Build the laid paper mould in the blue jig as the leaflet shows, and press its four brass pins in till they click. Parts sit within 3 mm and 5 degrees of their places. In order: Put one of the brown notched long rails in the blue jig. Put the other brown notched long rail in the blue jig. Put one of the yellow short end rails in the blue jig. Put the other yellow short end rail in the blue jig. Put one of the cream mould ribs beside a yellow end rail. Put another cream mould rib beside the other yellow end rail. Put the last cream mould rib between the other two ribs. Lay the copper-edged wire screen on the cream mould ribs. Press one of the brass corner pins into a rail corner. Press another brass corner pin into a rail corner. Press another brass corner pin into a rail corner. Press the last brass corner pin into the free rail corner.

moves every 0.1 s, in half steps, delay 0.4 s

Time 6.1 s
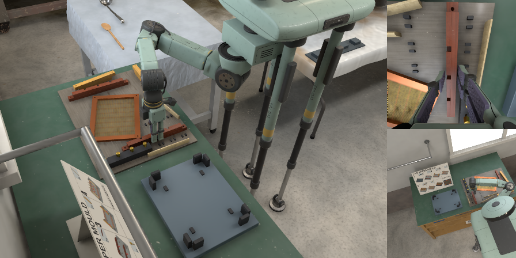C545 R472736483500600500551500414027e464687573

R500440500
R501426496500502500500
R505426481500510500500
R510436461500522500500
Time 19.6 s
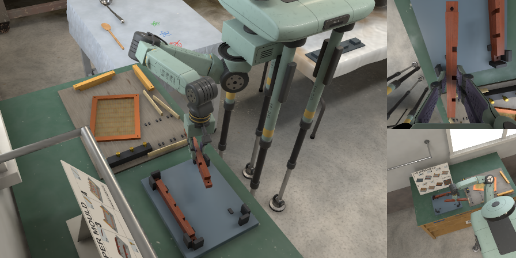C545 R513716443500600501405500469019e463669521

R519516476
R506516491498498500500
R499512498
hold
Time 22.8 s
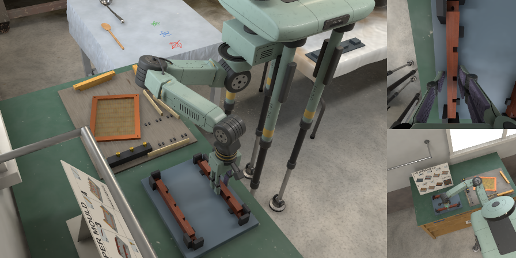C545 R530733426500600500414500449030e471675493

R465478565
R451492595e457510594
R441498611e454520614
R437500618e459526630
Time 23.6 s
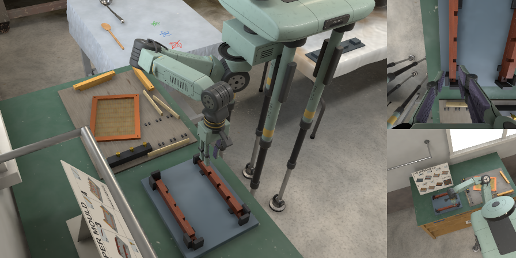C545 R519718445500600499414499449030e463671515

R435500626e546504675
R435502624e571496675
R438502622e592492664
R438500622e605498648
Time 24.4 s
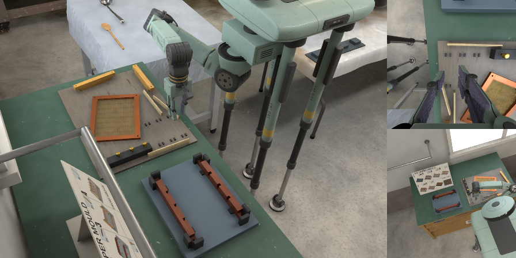C545 R493718495500600499414499450030e473678585

R436502622e609486548
R435500624502500500500e592494536
R436504622e578492524
R438512614e558494515
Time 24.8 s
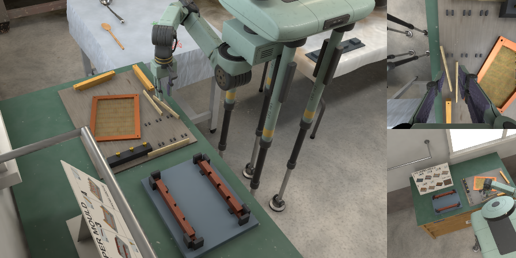C545 R478718524500600500414500450030e500678610

R448518600e536508511
R460524575e518520511
R474526545
R487524519
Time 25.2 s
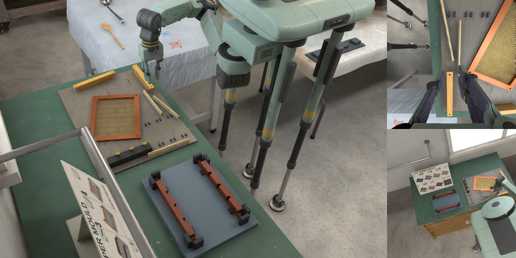C545 R466718547500600499414500449030e520677619

R495520505
R500512500
R500506500
hold
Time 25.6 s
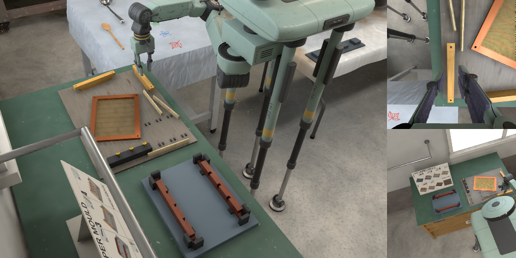C545 R455723567500600500414500449030e525680621

hold
hold
hold
hold
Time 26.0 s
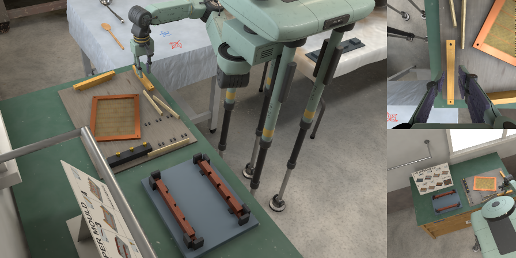C545 R455726567500600500414500449030e525682621

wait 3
R504500501
R505502503
R503512503
R502526500
R500534500
R500534500
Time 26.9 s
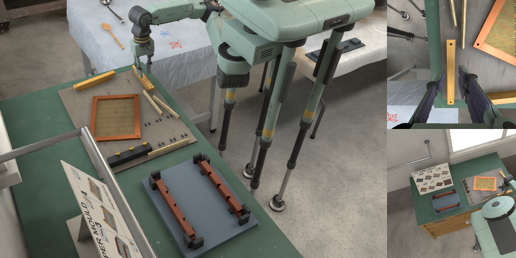C545 R455726567500600500414500449030e525682621

R500528500
R500522500
R500514500
R500508500500500500470
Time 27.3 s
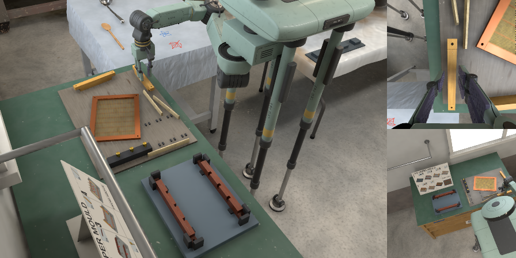C545 R455731568500600500414500449030e526684622

R500504500
hold
R500502500
hold
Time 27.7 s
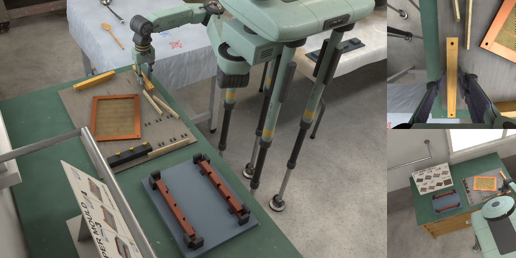C545 R455736568500600500414500449030e526687623

hold
R500484498
R500464498
R500440500
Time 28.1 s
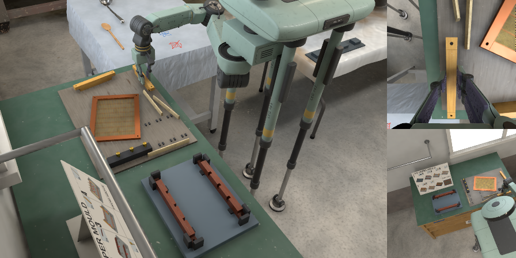C545 R455736568500600500414500450019e526687623

R500426498
R506424483500504500500
R513438464500508500500
R523464436500516500500
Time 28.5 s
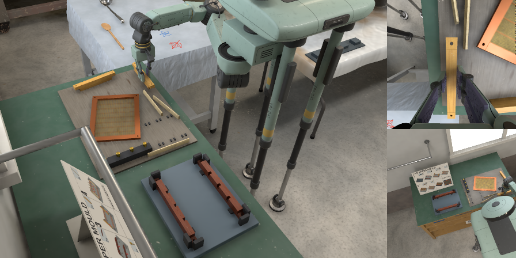C545 R455731568500600500414500449019e526685622

R534484407498524500500e477452476
R541496387499528498500e462458472
R544500377498530500500e439476470
R545502373498532500500e418490465
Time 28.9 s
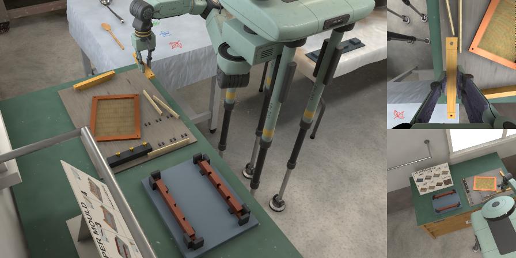C545 R457716562499600500412500453019e525677620

R545500371498532500500e402496454
R544500375498530500500e395498442
R544500377498530500500e394496430
R544500375498530500500e392494413
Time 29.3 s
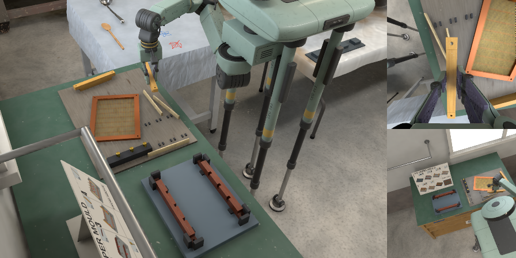C545 R466715538500600500404500473019e517669614

R547500372498532500500e387502393
R545502373498532500500e392510380
R545502373498532500500e405510369
R545500371498532500500e419508358
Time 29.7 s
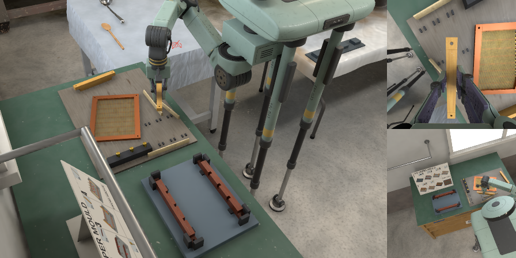C545 R476715511500600501400500495019e495667602

R544500375498530500500e441498357
R545500373498530500500e457498353
R544500375498532501500e470508352
R545502373498532501500e484508353
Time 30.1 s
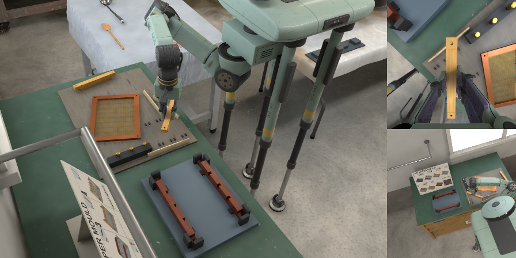C545 R486716484500600501402500519019e473667576

R545502371498532500500e498508355
R545500371498532500500e509510358
R545500373498530501500e525502368
R543502373498530501500
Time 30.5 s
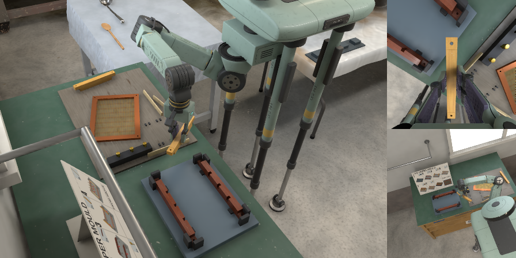C545 R496715457500600501409500541019e463667544

R545500373498532501500
R542500375498532501500
R542502375498530501500
R542506376498530501500
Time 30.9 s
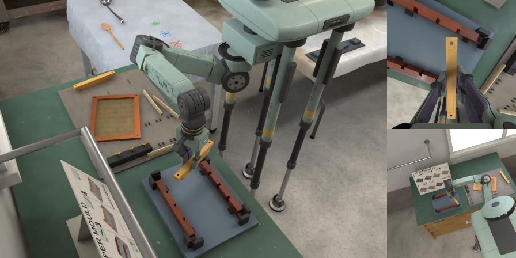C545 R505715433500600501419500559019e465668513

R536510390496528501500
R528514414496520501500
R518518438498514501500
R508520467498508501500
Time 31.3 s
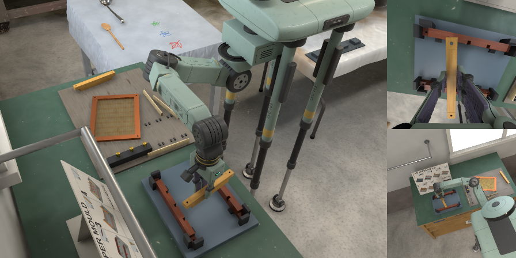C545 R517716403500600502437499578019e479666488

R501518488
R497512497
hold
R498502500
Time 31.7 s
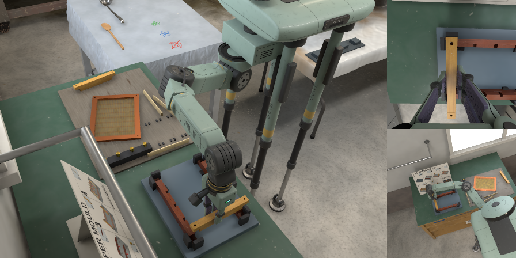C545 R523719387500600501448499586019e492669472

hold
hold
hold
hold
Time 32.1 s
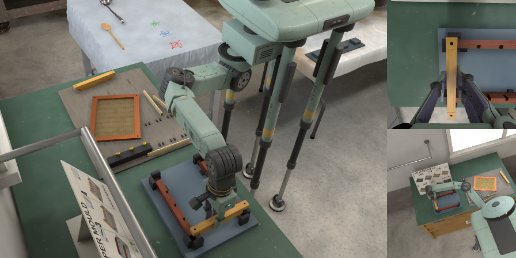C545 R523721386500600500449500586019e492671471

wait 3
R500514498500502498500
R501528496
R500534498
R502532499500500500500
R502532499
R502528499
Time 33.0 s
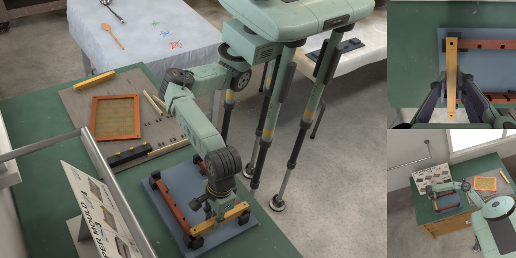C545 R523723386500600500449500586019e492671470

R500522498
R500516498
R500510498
R502506500
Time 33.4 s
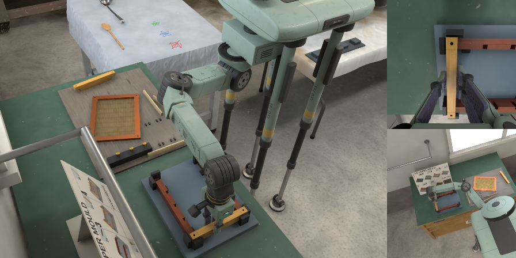C545 R523729386500600501450499586019e491674470

hold
hold
R502504499500500500515
R502504499500500500512
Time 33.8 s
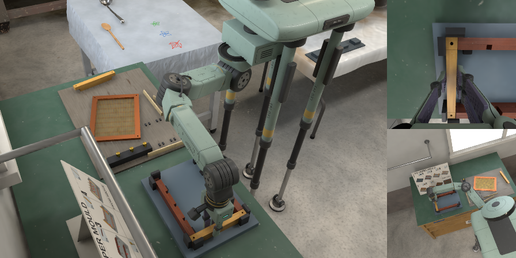C545 R522732386500600500450500586019e490676470

hold
hold
R500496500
R500482500
R500464502
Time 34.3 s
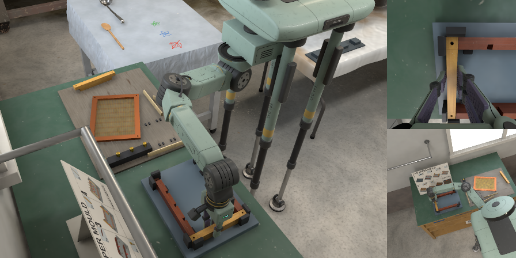C545 R523733386500600500450500586022e490676470

R497446503
R494438509
R481452526
R465470549
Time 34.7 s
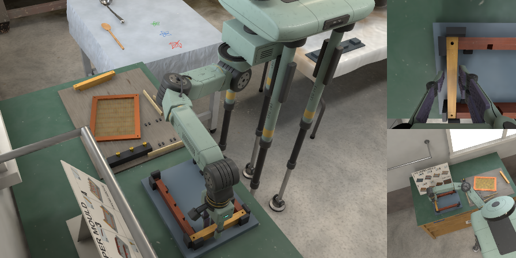C545 R523732386500600500450500586031e490675470

R446486575500498500500
R435496595e424498588
R425500607502498499500e418520597
R423500608502498499500e426522603
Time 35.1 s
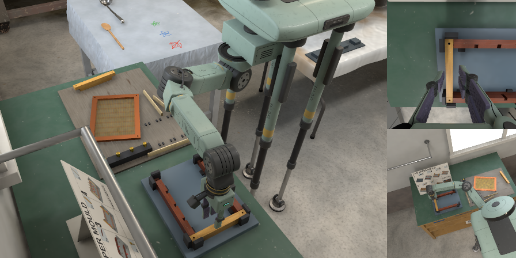C545 R521720388500600500450500586031e490670473

R420500610502496500500e438512612
R422500610
R422502612502498499500
R422502612502498499500
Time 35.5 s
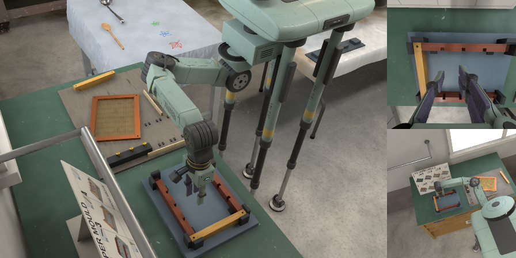C545 R510718404500600499449501586031e475669491

R422500612502496500500
R422500610
R422500612502498499500e499508619
R423500608502496499500
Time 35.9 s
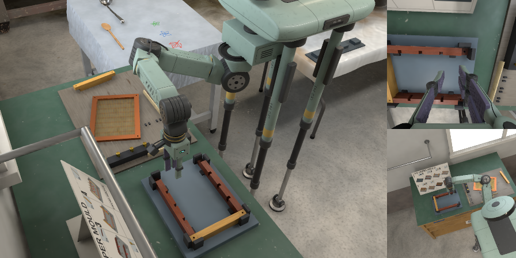C545 R493718428500600499447500585031e463671516

R422500610
R423502608502498500500
R423500608502498500500
R422500612e534512595
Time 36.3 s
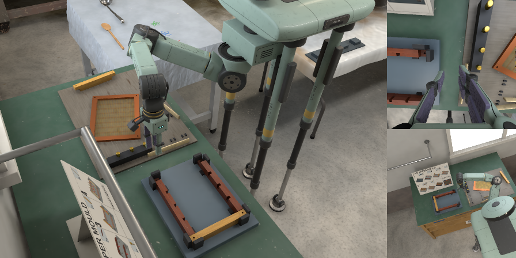C545 R474718455500600500445500584031e460673543

R422500610500498500500e542498587
R423500608500496500500e548484578
R423500608502496500500e543492567
R425500607
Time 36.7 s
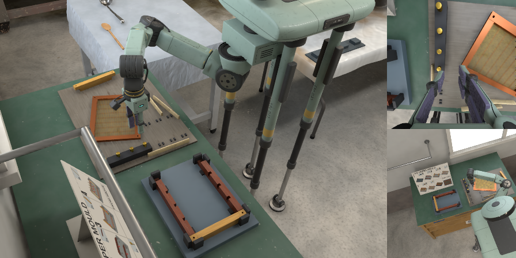C545 R457718478500600500443500582031e464678566

R425502607502498500500e533506548
R425500609e537488540
R422498610500498502500e531492533
R423500608500496502500e519504523
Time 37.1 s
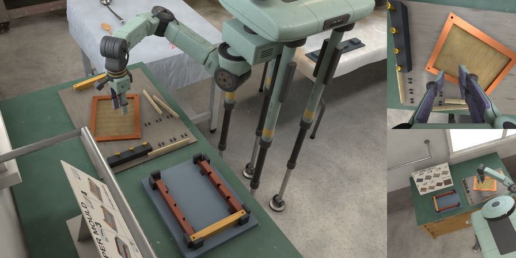C545 R440718502500600500441501581031e473677584

R423504608
R423504606502498500500
R426508603502498500500
R432514596501498502500
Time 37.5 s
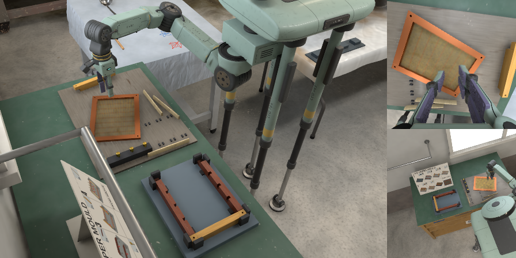C545 R423718526500600499440501580031e480677593

R446522573501498502500
R462526550
R480526524
R492522506
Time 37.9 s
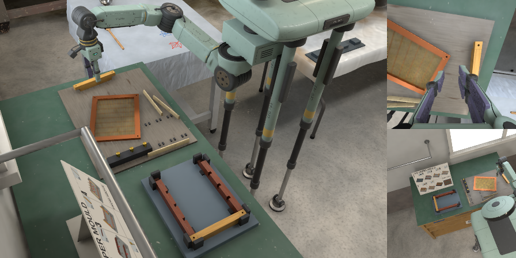C545 R407719549501600499438501579031e481679595

R498514500
R500508498
hold
hold
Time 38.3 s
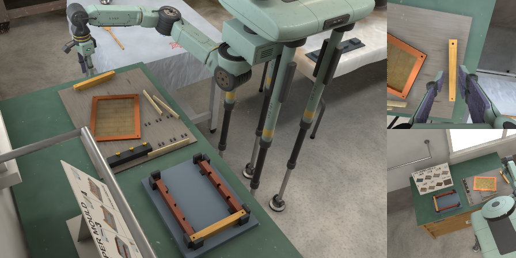C545 R398724561501600499438501578031e479683595

hold
R500514500
R500528500
R500534500
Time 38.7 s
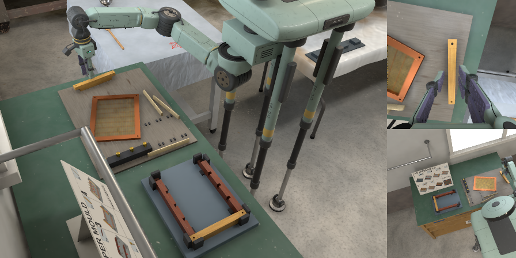C545 R398726561500600500438500578031e479683595

R500532500
R500530500
R500522500
R500514500
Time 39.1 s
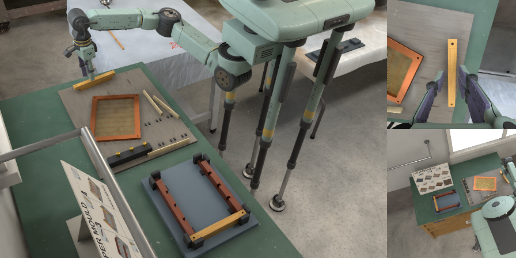C545 R398729561500600500438500578031e480685596

R500508500500500500469
hold
R500502500
hold
